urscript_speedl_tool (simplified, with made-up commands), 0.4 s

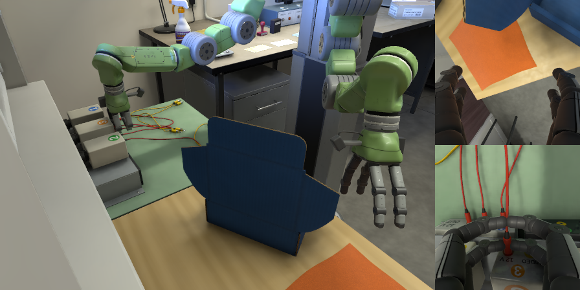R -339 532 915, -9 98 15, 49 17 -85, 0, tips 18 -7 130, 18 6 131, -18 10 129, -18 -10 129. L 292 447 452, -4 94 -34, -3 34 94, 126, tips 18 74 147, 18 -74 147, -18 -74 147, -18 74 147. Base. Camera 619, -1 55 83, 100 2 0

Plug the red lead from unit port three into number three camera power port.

right: speedl(in_tool([-0.014, 0.000, -0.002, 0.00, 0.00, 0.00]), a=5)
right: rq_move(255)
right: set_thumb([0.000, 0.000, 0.000])
right: set_index([0.000, 0.000, 0.000])
right: set_middle([0.000, 0.000, 0.000])
right: set_ring([0.000, 0.000, 0.000])
left: speedl(in_tool([-0.003, 0.001, -0.002, 0.00, 0.00, 0.00]), a=5)
left: rq_move(0)
left: set_thumb([0.000, 0.000, 0.000])
left: set_index([0.000, 0.000, 0.000])
left: set_middle([0.000, 0.000, 0.000])
left: set_ring([0.000, 0.000, 0.000])
set_base([-0.001, 0.000, -0.001])
